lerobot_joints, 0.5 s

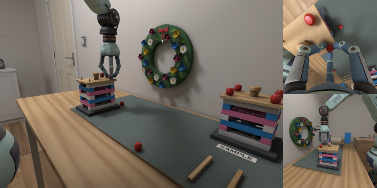R joints -14 21 101 -2 50 74, 463 122 179, 1 1 -100, 52 -85 0, 22, tips 0 -19 147, 17 10 147, -17 10 147. Torso joints 268. Base. Camera 53 -525 283, 67 70 -25, 73 -69 1
{"j1.pos": -14.3, "j2.pos": 20.9, "j3.pos": 100.9, "j4.pos": -2.1, "j5.pos": 49.8, "j6.pos": 74.1, "grip.pos": 16, "thumb_x.pos": 0.0, "thumb_y.pos": -18.9, "thumb_z.pos": 146.6, "index_x.pos": 16.9, "index_y.pos": 9.7, "index_z.pos": 146.8, "middle_x.pos": -16.5, "middle_y.pos": 9.8, "middle_z.pos": 147.0, "t1.pos": 268.4, "forward.pos": 0.0, "left.pos": 0.0, "turn_left.pos": 0.0}

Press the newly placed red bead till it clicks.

{"j1.pos": -14.3, "j2.pos": 21.1, "j3.pos": 101.1, "j4.pos": -2.1, "j5.pos": 49.5, "j6.pos": 74.1, "grip.pos": 2, "thumb_x.pos": 0.0, "thumb_y.pos": -14.7, "thumb_z.pos": 145.9, "index_x.pos": 11.6, "index_y.pos": 6.7, "index_z.pos": 145.0, "middle_x.pos": -10.9, "middle_y.pos": 6.6, "middle_z.pos": 145.3, "t1.pos": 268.4, "forward.pos": -0.1, "left.pos": -0.2, "turn_left.pos": 0.0}
